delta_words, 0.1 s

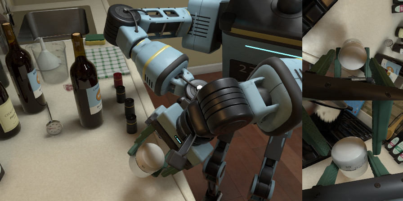R -16 465 386, -62 32 -72, -73 -57 37, 61. L 6 431 376, -52 82 24, -61 -55 57, 78. Camera 574, 0 61 79, 100 0 0

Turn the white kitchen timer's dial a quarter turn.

R up 1 tipaway 0 close 3 L left 2 down 2 away 1 tipaway 0
